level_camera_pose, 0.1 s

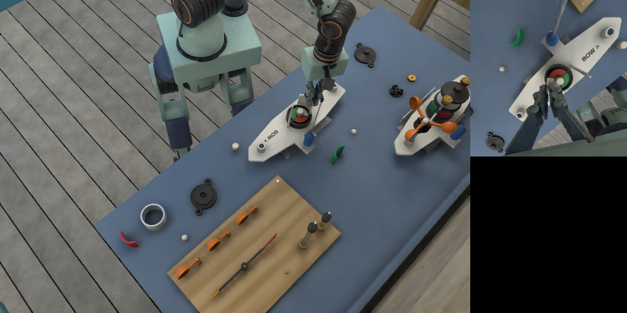R 216 868 642, 0 100 0, -97 0 -23, 5. Base. Camera 1004, 0 88 47, 100 0 0
R554717410500600500403500477005 B500500500

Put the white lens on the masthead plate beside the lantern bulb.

R555720411500600501403500477000
